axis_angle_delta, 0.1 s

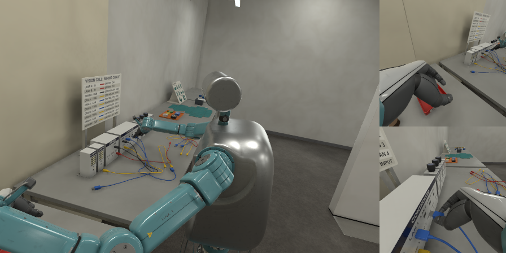R 641 -512 104, 65 -4 -76, -17 -98 -9, 2, tips 16 35 124, 16 60 125, 7 45 62. L 516 402 233, -23 -63 -74, -94 34 0, 16, tips 15 -25 124, 16 -68 125, 7 -43 74. Base. Camera 54 820 694, 16 -94 -31, -97 -21 14

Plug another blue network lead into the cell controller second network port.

right position: 0.4 0.0 -0.4; rotation: -0.78 -0.56 -0.26 0.5; gripper: 0.0; thumb: 0.2 3.0 -1.4; index: 0.6 -3.2 -1.7; middle: 0.0 0.0 0.0
left position: 0.0 0.0 0.0; gripper: 1.6; thumb: 0.0 0.0 0.0; index: 0.0 0.0 0.0; middle: 0.0 0.0 0.0
base: 0.0 0.0 0.0
